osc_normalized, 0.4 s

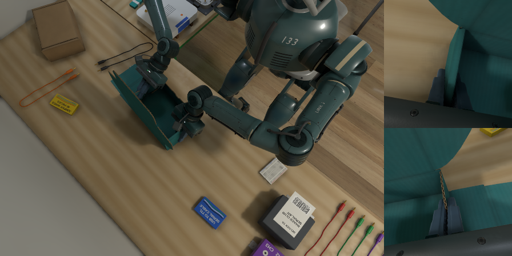R 501 -251 823, 78 -2 -63, -3 -100 0, 3. L 503 -25 809, 46 -4 -89, -7 -100 1, 12. Base. Camera 683 259 1725, -24 -28 -93, -73 69 -2

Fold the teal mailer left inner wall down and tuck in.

[0.000, 0.000, 0.000, 0.000, 0.000, 0.000, 0.93, 0.004, 0.000, 0.002, 0.003, 0.000, 0.001, 0.92, 0.000, 0.000, 0.000]
